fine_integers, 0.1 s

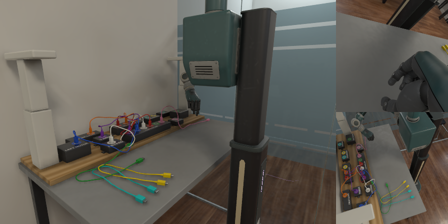R 316 -335 110, -1 -2 -100, -79 61 -1, 12, tips 15 28 124, 15 66 126, 7 43 74, -10 40 66, -21 39 60. Base. Camera -286 701 402, 60 -77 -23, -79 -61 -1
31575,-33532,11034,13832,-28019,265,1151,1458,2819,12418,1531,6611,12566,663,4328,7367,-990,4038,6643,-2116,3933,5950,0,0,0

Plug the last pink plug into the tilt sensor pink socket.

31658,-38564,10683,15231,-26071,1307,1099,1449,2864,12424,1519,6586,12564,659,4336,7385,-996,4059,6643,-2094,3921,5945,4,2,-4
